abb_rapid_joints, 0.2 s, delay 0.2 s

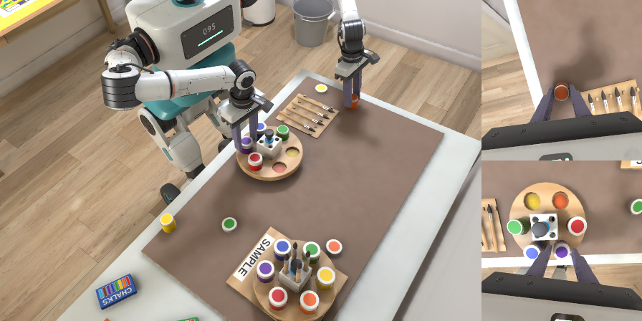R joints 118 29 -114 112 -70 73 -104, 396 -105 854, 0 0 -100, -3 -100 0, 52. L joints 101 58 -106 103 -93 75 -132, 500 304 803, 17 1 -99, 4 -100 -1, 39. Torso joints 245. Base. Camera 1004 -636 1790, -47 39 -79, 70 72 -6
T_ROB_R: MoveAbsJ [117.9,29.4,-113.9,111.9,-70.3,73.4,-103.8], vmax, fine, tool0;
T_ROB_R: g_MoveTo 52.0;
T_ROB_L: MoveAbsJ [101.2,57.9,-106.4,103.3,-93.5,75.5,-132.0], vmax, fine, tool0;
T_ROB_L: g_MoveTo 38.5;
Set_torso [244.7];
Set_base [0.0,0.0,0.0];

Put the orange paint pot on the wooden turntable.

T_ROB_R: MoveAbsJ [119.8,33.5,-113.0,112.7,-68.9,76.3,-106.2], vmax, fine, tool0;
T_ROB_L: MoveAbsJ [102.9,55.1,-104.5,103.7,-91.5,78.4,-130.7], vmax, fine, tool0;
T_ROB_L: g_MoveTo 28.8;
